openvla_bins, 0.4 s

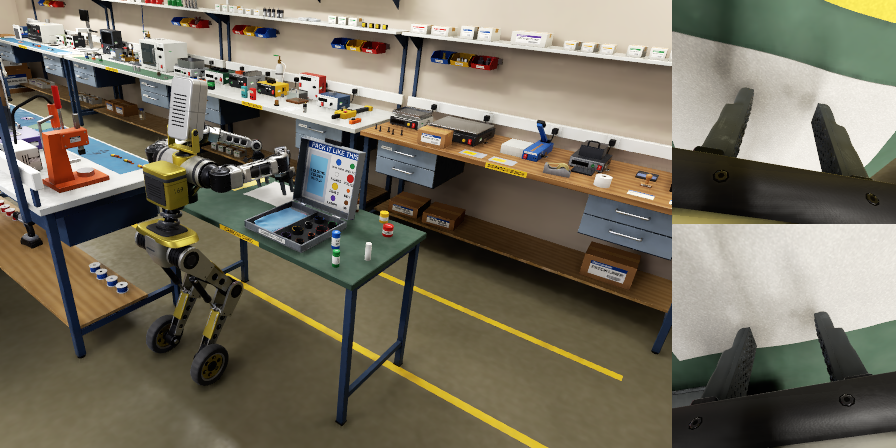R -252 -172 2540, 15 94 31, 59 -33 74, 51. L -398 -224 2632, 14 94 31, 59 -33 74, 51. Base. Camera 1019, 5 -90 -44

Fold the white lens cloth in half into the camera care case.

127 141 135 128 128 128 117 128 142 135 128 128 128 117 128 128 128
